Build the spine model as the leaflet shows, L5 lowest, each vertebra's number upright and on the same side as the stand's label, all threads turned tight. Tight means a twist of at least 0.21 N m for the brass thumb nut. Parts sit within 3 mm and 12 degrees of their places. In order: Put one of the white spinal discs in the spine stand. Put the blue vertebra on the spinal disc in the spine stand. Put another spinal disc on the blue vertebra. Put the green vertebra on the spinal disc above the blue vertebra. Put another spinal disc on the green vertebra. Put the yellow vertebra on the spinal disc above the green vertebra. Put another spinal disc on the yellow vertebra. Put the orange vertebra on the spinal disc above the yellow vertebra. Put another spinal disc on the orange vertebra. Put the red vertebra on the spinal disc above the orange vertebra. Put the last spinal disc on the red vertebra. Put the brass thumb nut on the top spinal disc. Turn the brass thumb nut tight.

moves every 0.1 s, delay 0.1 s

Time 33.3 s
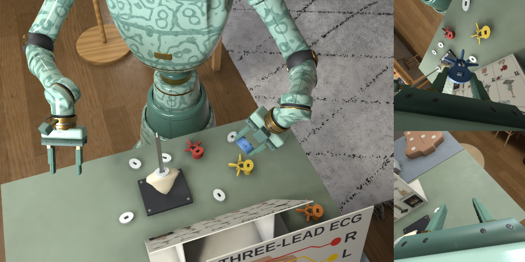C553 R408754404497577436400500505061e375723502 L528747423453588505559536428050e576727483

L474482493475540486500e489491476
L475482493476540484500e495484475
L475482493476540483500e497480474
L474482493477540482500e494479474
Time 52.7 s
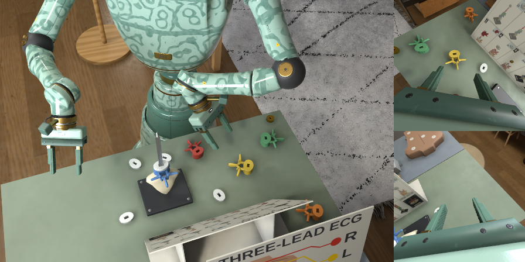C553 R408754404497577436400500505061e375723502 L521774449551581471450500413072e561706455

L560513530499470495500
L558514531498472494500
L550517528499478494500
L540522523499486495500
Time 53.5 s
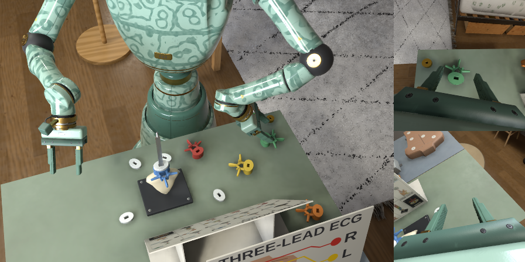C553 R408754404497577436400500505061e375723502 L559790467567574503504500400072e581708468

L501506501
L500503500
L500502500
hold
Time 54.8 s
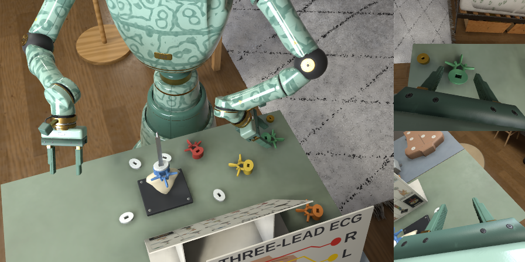C553 R408754404497577436400500505061e375723502 L558798467567574502504500400072e578711468

L500511500500500500490
L500507500
L500504500
hold
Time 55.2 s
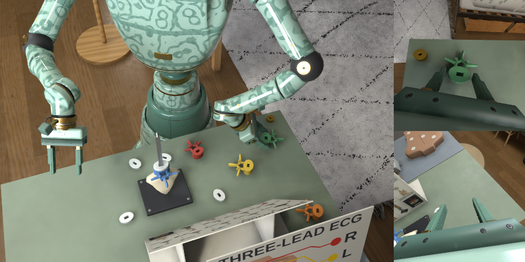C553 R408754404497577436400500505061e375723502 L558802467567574502504499400062e576714469

hold
hold
L500500501500500501460
L500500501500500500460
L500500500500500500460
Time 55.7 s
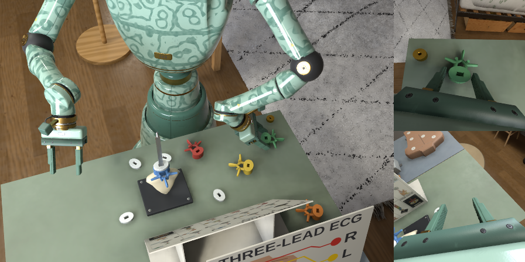C553 R408754404497577436400500505061e375723502 L558802467567574502504500400048e576714469

L500500500500500500490
L500497500500500500490
L500491500500500500490
L500486500
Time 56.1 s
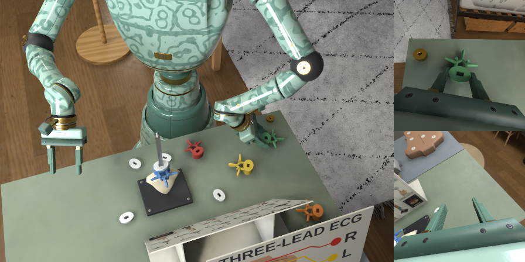C553 R408754404497577436400500505061e375723502 L558801467567574502503500400047e577713469

L500483500
L500486500
L500493500
hold
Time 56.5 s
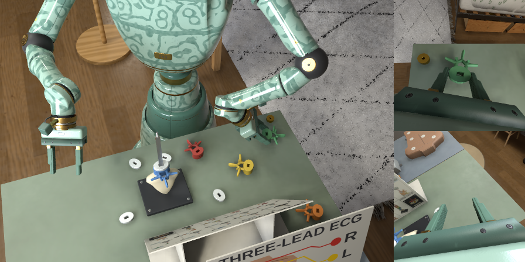C553 R408754404497577436400500505061e375723502 L558796467567575502503500400047e579711468

hold
L499489499
L496477497
L490467490500502501500
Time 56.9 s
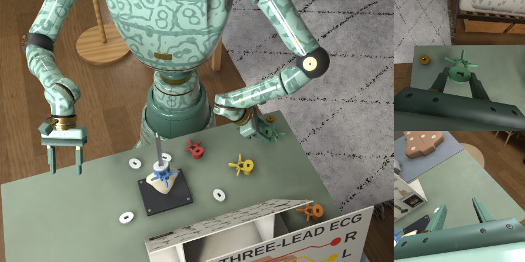C553 R408754404497577436400500505061e375723502 L557791467567575502503500400047e580708467

L483462481501504502500
L474459472501509504500
L467460465501515505500
L462462461501520506500
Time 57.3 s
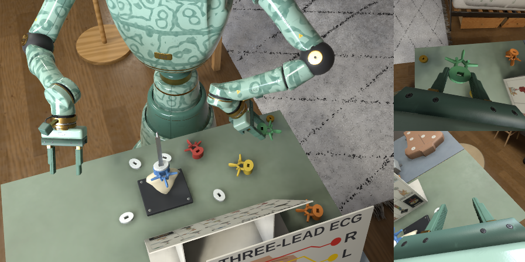C553 R408754404497577436400500505061e375723502 L549777458563578496494500400047e579702463

L459464460501522506500
L458465460500523505500e485490486
L456465461499525504500
L455464464498526503500
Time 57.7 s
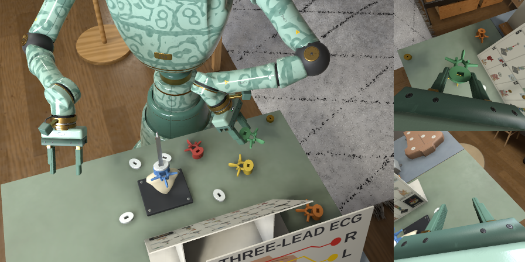C553 R408754404497577436400500505061e375723502 L530760439550583476457499409047e571695455

L455462467498526502500
L454460469497526500500
L454458472496526498500
L453457475496527497500e474482486
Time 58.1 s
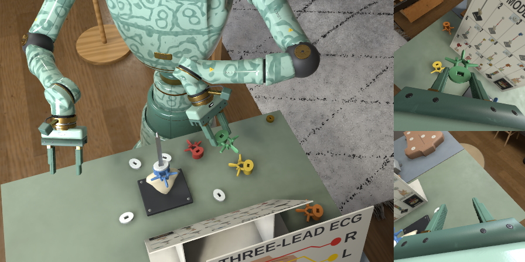C553 R408754404497577436400500505061e375723502 L510744426537582456427496432047e562689448

L453457478495526496500e473480487
L451458480495524495500
L450461483495521494500
L452470486496515495500
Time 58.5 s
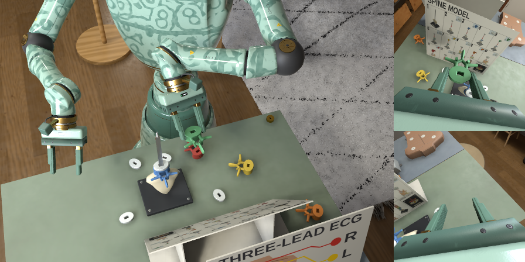C553 R408754404497577436400500505061e375723502 L490726417524576440408499462047e548682443

L458480489497509497500
L466490491e470490496
L474497494e476493498
L484500496e485499500
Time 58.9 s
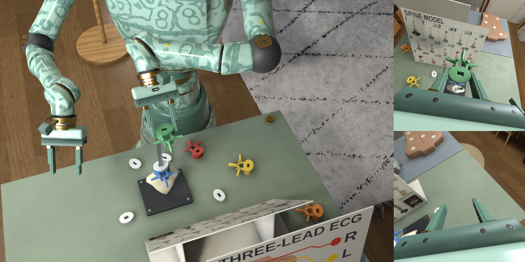C553 R408754404497577436400500505061e375724501 L475721413521574436405501470047e535678442

L492501498e494501500
L497501500e497502500
L498501500e498502500
hold
